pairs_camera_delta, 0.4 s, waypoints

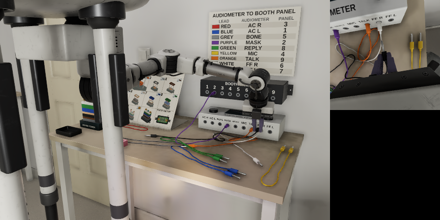R 374 74 1089, 17 82 55, 89 11 -44, 12. Base. Camera 438, -1 -97 -26

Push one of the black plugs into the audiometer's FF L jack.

position x=+48 y=+25 z=+32 rotation rx=+0.3 ry=+4.5 rz=+0.4 grip=-12 | base forward=+0 left=+0 turn_left=+0.0
